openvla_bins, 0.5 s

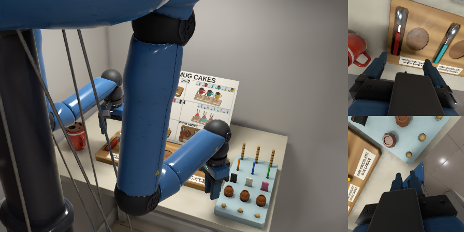R 119 237 1089, -1 85 52, 44 47 -77, 22. L -222 64 1340, -1 86 51, 95 18 -27, 94. Base. Camera 843, 3 -86 -51

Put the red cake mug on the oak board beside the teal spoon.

128 128 128 128 128 128 60 37 96 135 128 118 124 253 128 128 128
